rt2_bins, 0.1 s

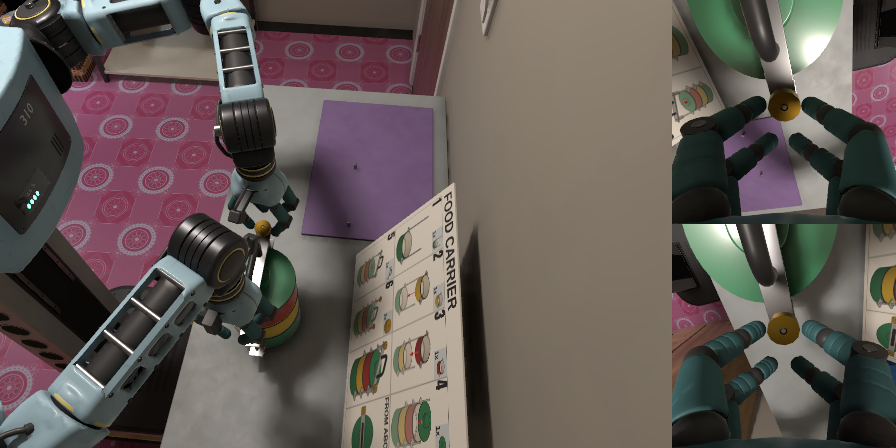R 448 -175 199, 0 0 -100, 97 -22 0, 30, tips 18 -23 131, 19 23 131, -19 14 129, -19 -14 129. L 456 20 198, 0 0 -100, -97 23 0, 29, tips 18 23 131, 19 -23 131, -19 -13 128, -19 13 128. Base. Camera 617 -453 916, -5 55 -83, 100 9 0

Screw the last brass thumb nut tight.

0 131 129 128 128 128 168 186 128 128 128 128 128 128 128 129 128 128 127 129 125 127 128 128 128 168 189 128 128 128 128 128 128 128 125 129 128 131 129 128 128 128
